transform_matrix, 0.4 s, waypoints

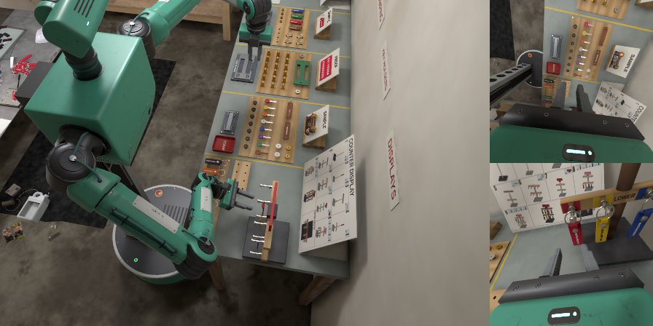R 516 -45 95, 89 2 -46, 2 -100 0, 40. L 455 377 461, -1 0 -100, 100 0 -1, 21. Base. Camera 578 -593 1299, -8 51 -85, 99 17 1
right matrix: 0.460 0.017 0.888 0.516 0.004 -1.000 0.017 -0.045 0.888 -0.004 -0.460 0.095; gripper: 0.040
left matrix: -0.001 1.000 -0.006 0.455 1.000 0.001 -0.001 0.377 -0.001 -0.006 -1.000 0.461; gripper: 0.021
base: 0.000 0.000 0.000

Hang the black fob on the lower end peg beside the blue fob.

right matrix: 0.819 0.009 0.574 0.456 0.006 -1.000 0.007 0.023 0.574 -0.003 -0.819 0.086
left matrix: -0.001 1.000 -0.005 0.456 1.000 0.001 -0.002 0.377 -0.002 -0.005 -1.000 0.460
